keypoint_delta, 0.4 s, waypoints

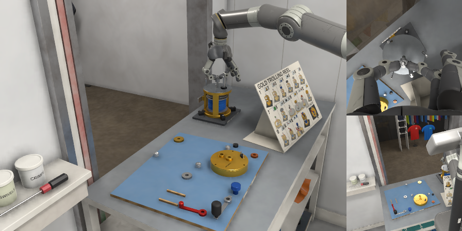R 196 523 1568, -3 99 10, 95 0 33, 13, tips 0 -20 158, 30 99 175, 0 16 160, -30 95 176. Base. Camera 1522, -2 41 91, 100 4 0

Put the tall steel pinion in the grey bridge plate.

R500531499511500505487500497t500504498i500500500m500493496r500500500
